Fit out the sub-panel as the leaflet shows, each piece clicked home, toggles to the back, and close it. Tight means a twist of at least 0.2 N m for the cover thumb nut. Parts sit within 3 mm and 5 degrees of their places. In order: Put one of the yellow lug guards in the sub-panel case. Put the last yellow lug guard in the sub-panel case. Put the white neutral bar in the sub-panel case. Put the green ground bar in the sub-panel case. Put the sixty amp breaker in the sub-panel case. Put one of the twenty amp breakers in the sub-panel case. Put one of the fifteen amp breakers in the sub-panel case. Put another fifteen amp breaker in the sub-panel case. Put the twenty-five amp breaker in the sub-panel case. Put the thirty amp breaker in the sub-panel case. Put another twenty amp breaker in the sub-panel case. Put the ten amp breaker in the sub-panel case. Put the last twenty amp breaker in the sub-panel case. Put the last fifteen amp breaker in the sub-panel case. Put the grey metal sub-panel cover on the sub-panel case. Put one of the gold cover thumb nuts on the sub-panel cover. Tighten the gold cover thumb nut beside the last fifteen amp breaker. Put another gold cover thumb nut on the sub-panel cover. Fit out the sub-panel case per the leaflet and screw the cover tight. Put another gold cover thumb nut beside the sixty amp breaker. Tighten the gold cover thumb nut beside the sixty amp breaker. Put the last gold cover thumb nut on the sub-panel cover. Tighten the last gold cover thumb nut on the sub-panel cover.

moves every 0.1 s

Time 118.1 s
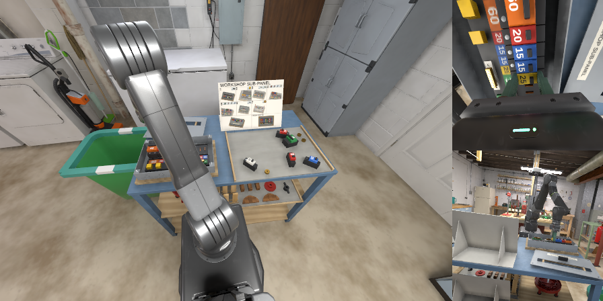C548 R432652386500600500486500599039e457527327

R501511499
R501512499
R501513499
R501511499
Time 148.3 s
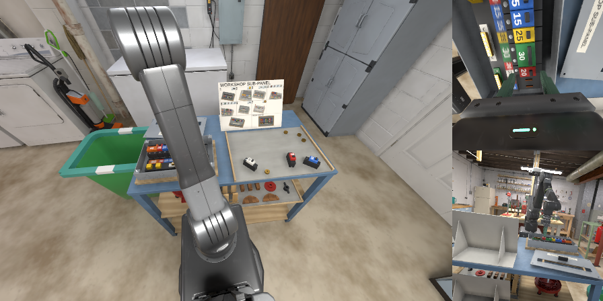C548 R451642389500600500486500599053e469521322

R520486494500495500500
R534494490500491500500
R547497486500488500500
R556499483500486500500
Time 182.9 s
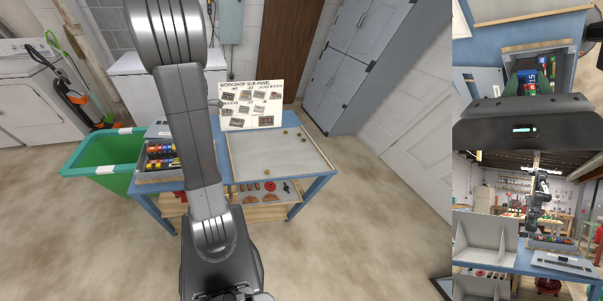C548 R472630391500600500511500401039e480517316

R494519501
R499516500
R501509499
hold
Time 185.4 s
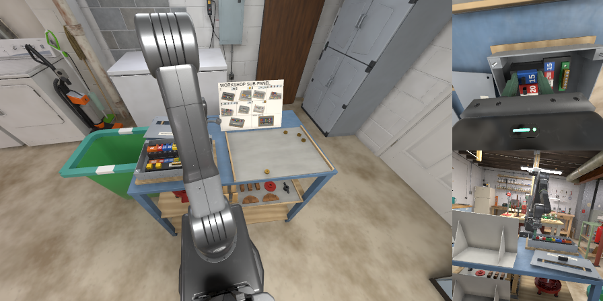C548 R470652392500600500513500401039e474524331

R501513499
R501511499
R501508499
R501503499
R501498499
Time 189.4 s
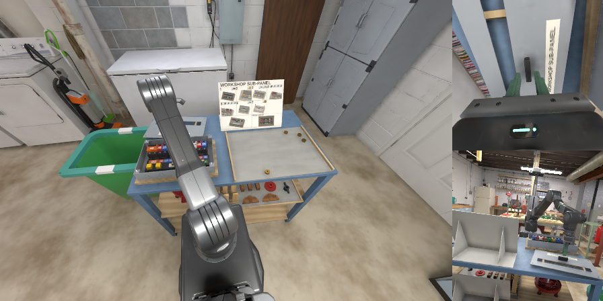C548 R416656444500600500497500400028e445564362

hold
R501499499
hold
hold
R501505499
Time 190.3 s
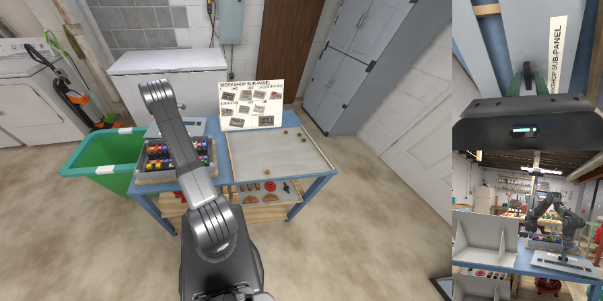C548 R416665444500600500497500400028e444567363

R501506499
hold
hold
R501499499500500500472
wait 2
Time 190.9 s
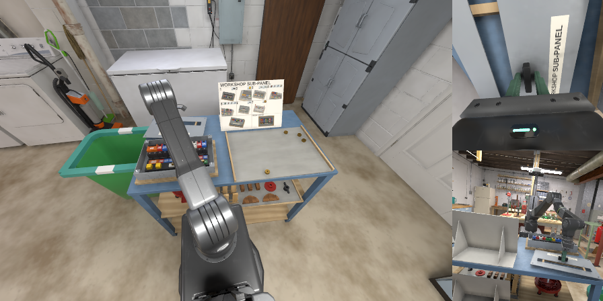C548 R416665444500600500497500400028e444568364

hold
hold
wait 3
R500492499
R500484499
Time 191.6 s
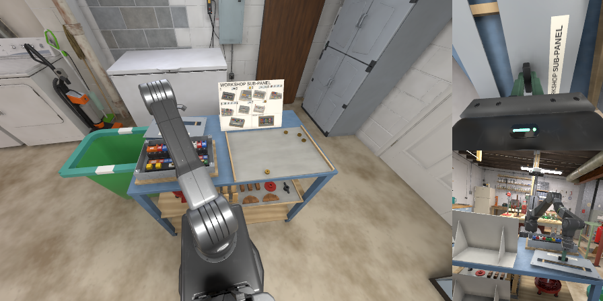C548 R416665443500600500497500400014e444568363

R501468500
R501455499
R501450499
R501452499
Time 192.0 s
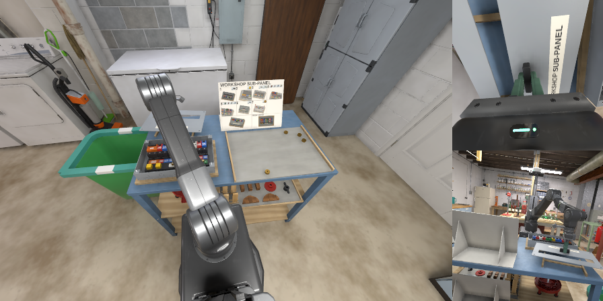C548 R416649443500600500497500400014e446561360

R502461497
R503470493
R506482482500499500500
R508491472500498500500
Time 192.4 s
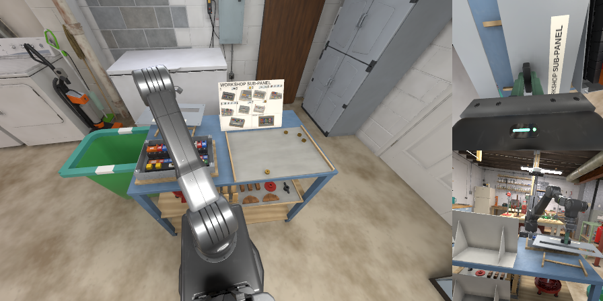C548 R418637439500600500498500400014e448553355

R511495463500497500500
R512496458500497500500
R513497455500497500500
R513497455500497500500
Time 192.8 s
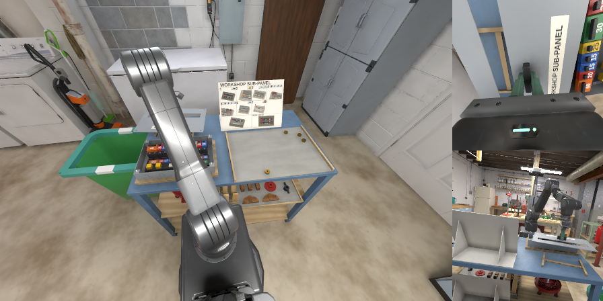C548 R422637422499600500502500400014e453539343

R513496456500497500500
R513496456500497499500
R513497456500498499500
R513497456500498500500
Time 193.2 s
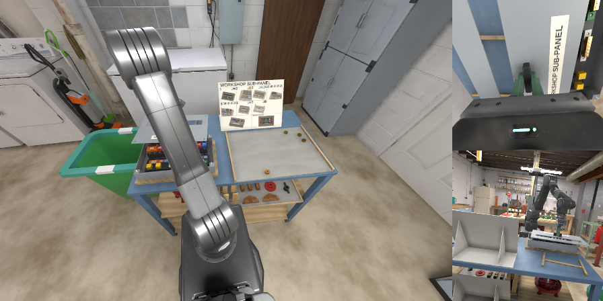C548 R428637403500600501506501400014e458529330

R513497456499497500500
R513497456499497500500
R513497456500497500500
R512497458500497500500
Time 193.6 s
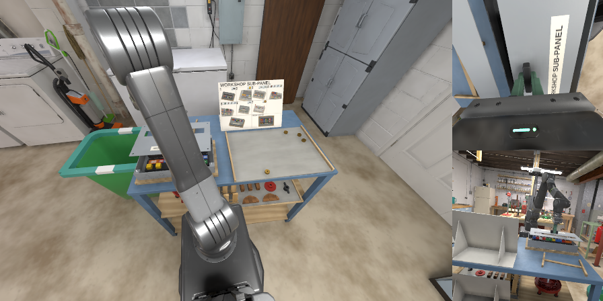C548 R433637384500600500511500401014e464521318

R510499465
R508503475500499500500
R505509486500499500500
R502512494
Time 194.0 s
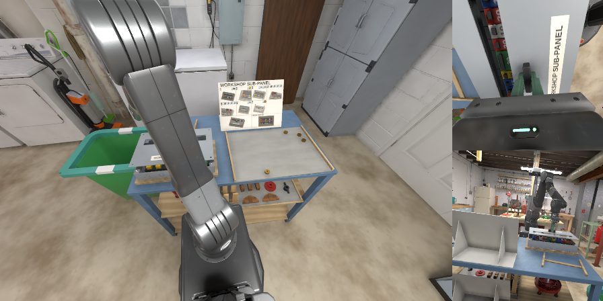C548 R437639373500600500513500401014e467518312

R501508498
hold
hold
hold
hold
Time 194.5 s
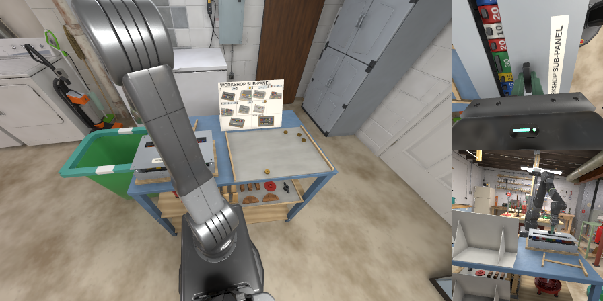C548 R437642373500600500513500401014e466519313

R500501499
R500506499
R501508499
R501507499
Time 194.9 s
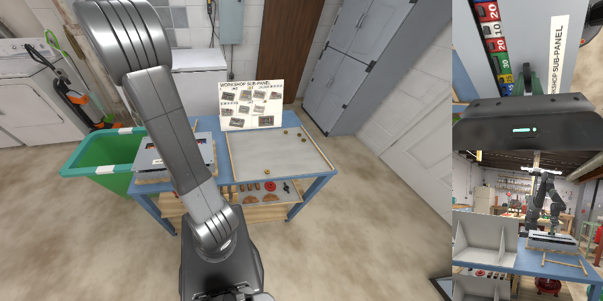C548 R437645373500600500513500401014e464520315

R501505499
R501502499
hold
R501498499
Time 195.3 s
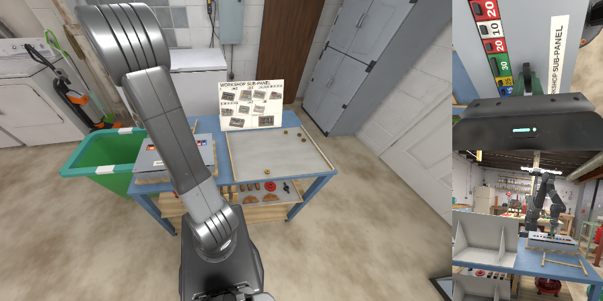C548 R437648373500600500513500401014e463520316

hold
hold
R501500499
R501503499
R501504499
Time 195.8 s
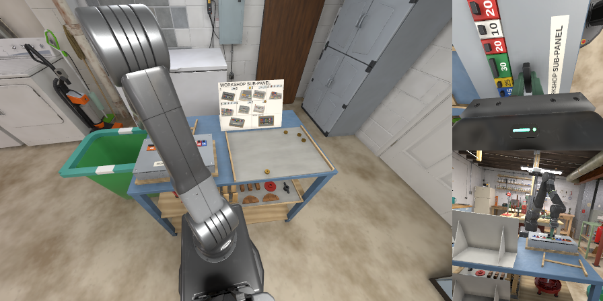C548 R437649373500600500513500401014e462521317

R501503500
hold
R501498499
hold
hold
R501500499500500500514
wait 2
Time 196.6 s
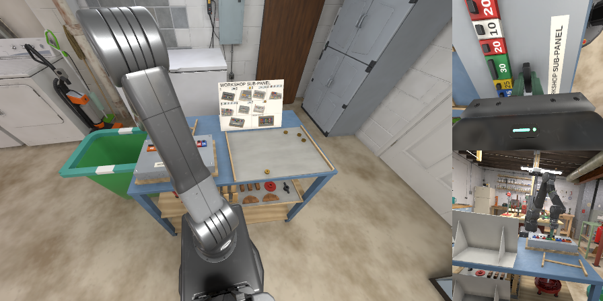C548 R437651373500600500513500401014e462521318

hold
hold
hold
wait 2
R500493499
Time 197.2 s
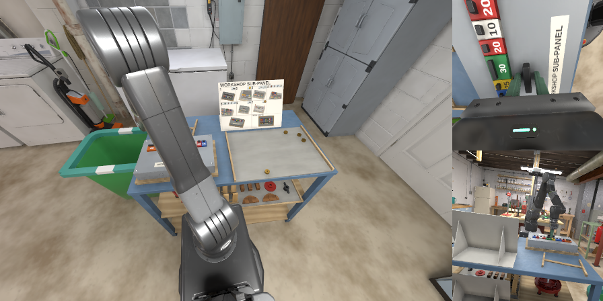C548 R437651373500600500513500401028e461522318

R500485499
R501476500
R504471500500500500510
R513477503500499500500
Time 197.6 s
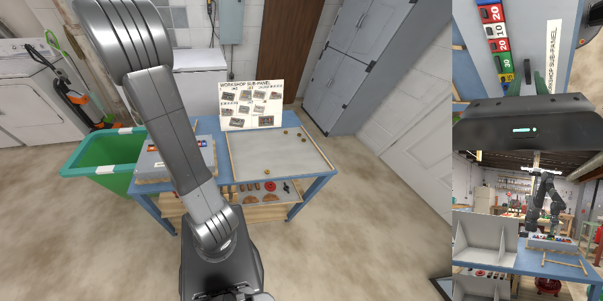C548 R437641373500600500513500401028e466518313

R524488506500498500500
R538496511500497500500
R550498514500496500500
R557499516500495500500
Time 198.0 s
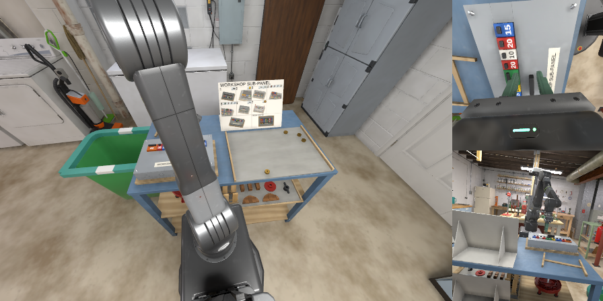C548 R453638378499600500518500402038e473517313

R560500517500495500500
R562500517500495499500
R562500517500495499500
R561500518500495499500
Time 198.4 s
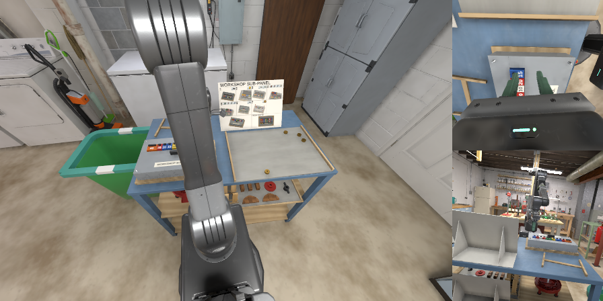C548 R479638386499600500525500403038e482517318

R561500518500495499500
R562500517500495499500
R562500517501495499500
R562499518501495499500
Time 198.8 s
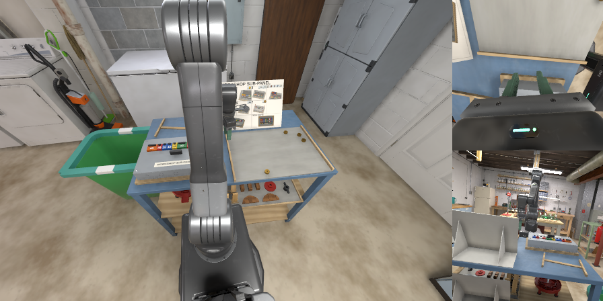C548 R506638394499600500532500405038e491520325

R561499518500495499500
R561500517500496499500
R561500517500496499500
R561500518501495499500
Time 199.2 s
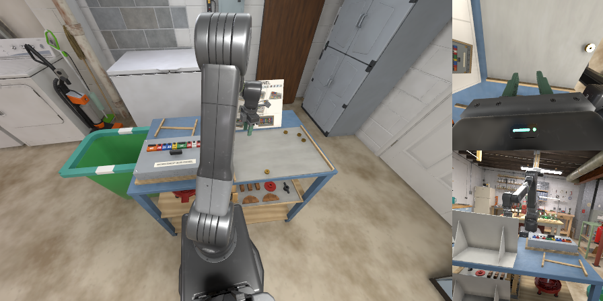C548 R532638402499600500539500408038e502525334

R561500518501495500500
R560499517500495500500
R560499517500495499500
R560499517500495499500
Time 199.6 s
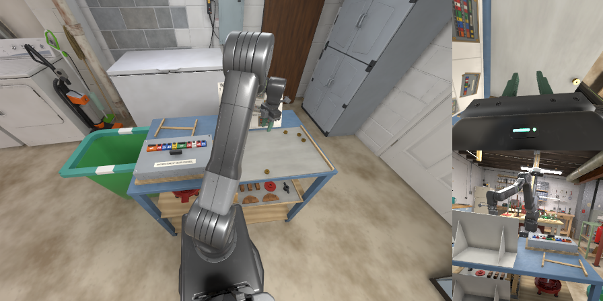C548 R559638411499600500546500411038e516534343

R560500516500495499500
R560504516501495499500
R560509517501495500500
R559519517500495500500
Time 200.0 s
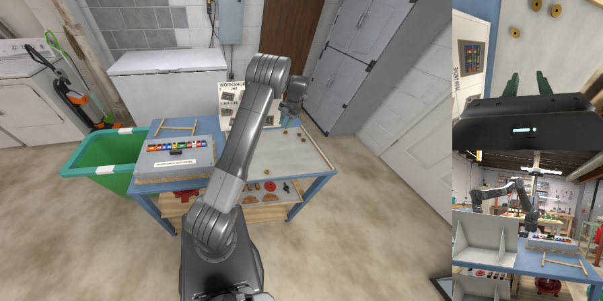C548 R586640419499600500553500415038e531548353

R559527517500496499500
R556530516501496499500
R550530514501496499500
R537527510501497499500
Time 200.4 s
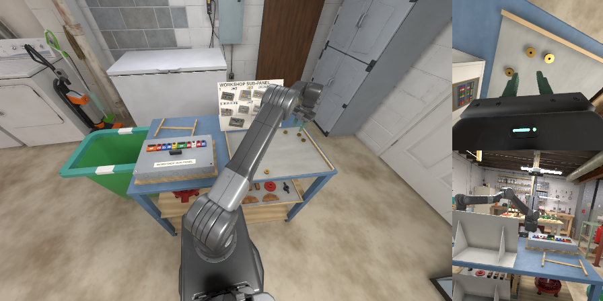C548 R611653426499600499558500419038e547574362

R524522507501498499500
R512512503
R503504501
R499499500500500500500
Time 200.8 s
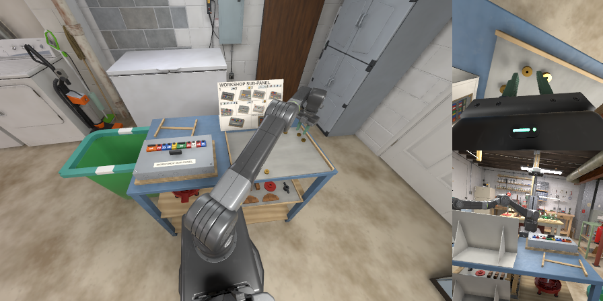C548 R617660428500600500560500420038e551586365

hold
hold
hold
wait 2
R498498498
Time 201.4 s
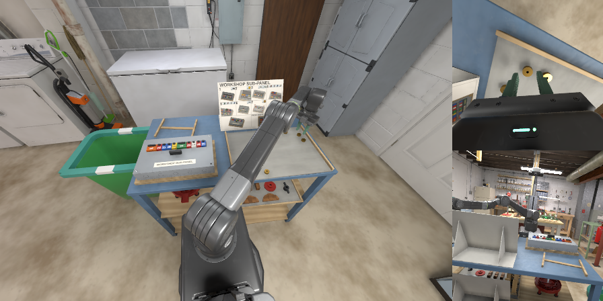C548 R617660428500600500560500420038e551587365

hold
hold
hold
R499506499
R499513499
